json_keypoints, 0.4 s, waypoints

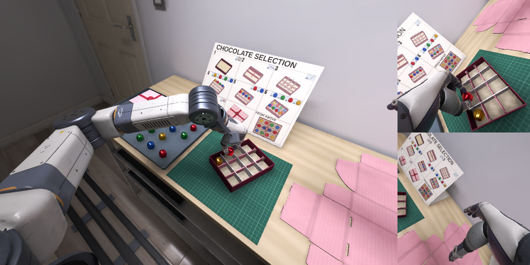R 476 -319 272, 0 0 -100, 100 0 0, 96, tips 15 -12 123, 21 106 124, 4 106 125, -13 107 122, -28 104 102. L 500 12 61, -1 1 -100, -69 72 1, 10, tips 15 -29 124, 15 -63 126, 7 -45 62, -10 -43 56, -22 -42 51. Base. Head 15 44. Camera 129 22 482, 69 19 -70, 26 -96 0
{"right": {"points": [476.3, -318.7, 391.8, 418.3, -318.6, 271.8, 534.3, -318.6, 271.8], "thumb": [15.0, -12.0, 123.1], "index": [21.1, 105.6, 124.2], "middle": [4.0, 106.3, 125.3], "ring": [-12.5, 106.7, 121.6], "little": [-28.1, 104.4, 102.2]}, "left": {"points": [501.2, 11.2, 180.9, 489.8, 23.4, 61.1, 510.8, 1.5, 60.7], "thumb": [15.0, -28.7, 124.4], "index": [15.3, -63.3, 125.5], "middle": [6.7, -44.8, 62.3], "ring": [-10.0, -43.3, 55.6], "little": [-22.0, -42.3, 50.6]}, "base": [0.0, 0.0, 0.000], "head": [0.268, 0.773]}

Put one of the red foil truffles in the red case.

{"right": {"points": [476.4, -318.6, 391.8, 418.4, -318.5, 271.8, 534.4, -318.6, 271.8]}, "left": {"points": [502.0, 13.3, 160.6, 494.4, 20.8, 40.7, 508.1, 6.3, 40.6], "thumb": [16.1, -34.2, 123.0], "index": [16.1, -58.2, 124.1], "middle": [6.8, -44.8, 64.9], "ring": [-10.0, -42.2, 58.2], "little": [-21.0, -41.3, 52.1]}, "base": [0.0, -0.1, 0.000]}
